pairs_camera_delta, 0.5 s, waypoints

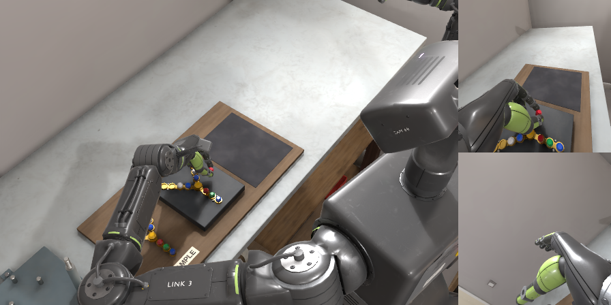R 263 -332 1043, -92 27 -29, -39 -76 52, 96, tips 15 -12 123, 21 106 124, 4 106 125, -13 107 122, -28 104 102. L -48 36 1275, 46 54 70, 2 78 -62, 2, tips 16 -34 125, 16 -58 126, 7 -44 69, -10 -41 61, -21 -40 55. Camera 1093, 0 -63 -78

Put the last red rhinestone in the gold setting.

R: position x=-1 y=+0 z=+0 rotation rx=+0.0 ry=+0.0 rz=+0.0 | L: position x=-94 y=+28 z=-14 rotation rx=-0.3 ry=-13.1 rz=-16.6 grip=-2 thumb thumb_x=+0 thumb_y=-5 thumb_z=-1 index index_x=+1 index_y=+5 index_z=-2 middle middle_x=+0 middle_y=+0 middle_z=+0 ring ring_x=+0 ring_y=+0 ring_z=+0 little little_x=+0 little_y=+0 little_z=+0
